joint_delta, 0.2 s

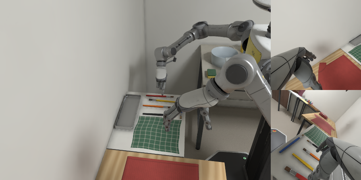R joints 45 62 -57 112 95 -56 -42, 549 -203 878, -1 0 -100, 1 100 0, 54, tips 11 3 134, 16 98 136, 6 47 80, -11 43 72. L joints 5 85 42 120 91 -101 28, 444 540 1287, 0 0 -100, -100 0 0, 104, tips 9 10 133, 25 -112 135, 7 -113 135, -11 -113 131. Torso joints 763. Base. Camera 505 1108 1828, 14 -80 -59, -99 -13 -5

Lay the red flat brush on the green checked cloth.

R495464491437494503458487t502509495i500490494m500500500r500500500 L499499502501501498500500 B500500500
